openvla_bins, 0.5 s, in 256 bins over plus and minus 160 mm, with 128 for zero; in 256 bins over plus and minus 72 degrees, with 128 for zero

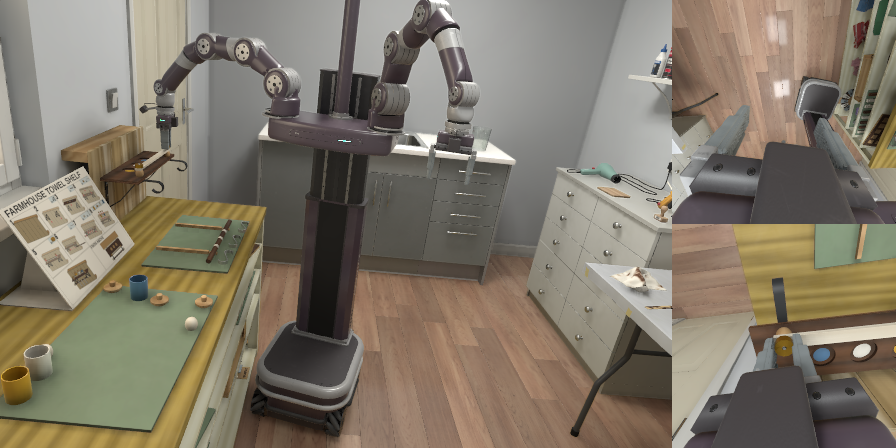R -681 -317 1920, -10 93 36, 8 37 -93, 25. L 312 -132 1334, -10 93 36, -96 -18 20, 94. Base. Camera 739, 10 -93 -37

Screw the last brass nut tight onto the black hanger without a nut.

128 127 128 126 150 136 53 128 128 128 128 128 128 255 128 128 128
